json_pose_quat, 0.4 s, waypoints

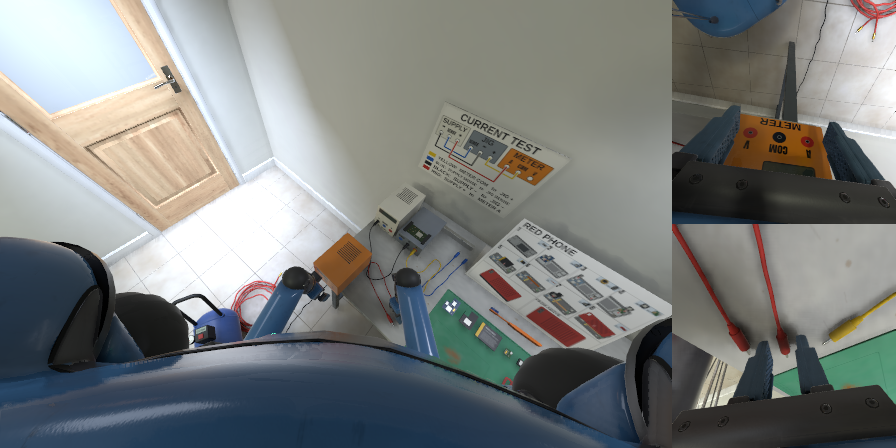R 268 -221 24, -31 -17 -94, 48 -88 0, 28. L 329 109 65, 20 -16 -97, 62 78 0, 94. Base. Camera 98 8 906, 52 6 -85, 12 -99 0
{"right": {"position": [0.268, -0.221, 0.024], "rotation": [0.045, 0.952, 0.246, -0.174], "gripper": 0.028}, "left": {"position": [0.329, 0.109, 0.065], "rotation": [0.123, 0.326, 0.936, -0.044], "gripper": 0.094}, "base": [0.000, 0.000, 0.000]}

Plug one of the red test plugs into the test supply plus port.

{"right": {"position": [0.269, -0.222, 0.016], "rotation": [0.045, 0.953, 0.246, -0.174], "gripper": 0.000}, "left": {"position": [0.329, 0.109, 0.064]}}
